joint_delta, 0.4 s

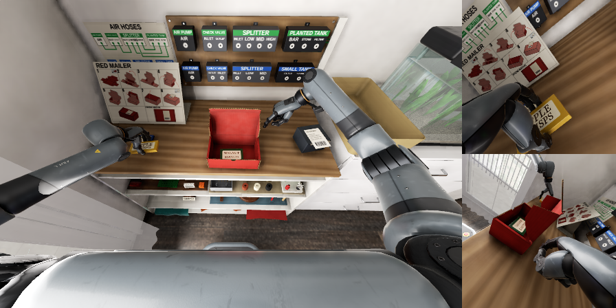R joints 48 43 -32 70 91 -82 -64, 641 -221 916, -1 0 -100, 9 100 -1, 0, tips 35 77 95, 30 110 121, 6 40 65, -13 38 59. L joints 9 78 -32 111 40 -45 51, 551 388 874, -1 0 -100, -100 -7 1, 54, tips 16 -12 123, 27 -81 124, 6 -84 124, -16 -81 121. Torso joints 679. Base. Head 0 55. Camera 122 0 1423, 57 0 -82, 0 -100 0

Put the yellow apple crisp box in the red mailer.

Rt501500500i500500500m500500500r500500500 L498498502516488487514485t501487499i499509499m500500500r500502500 B500500500
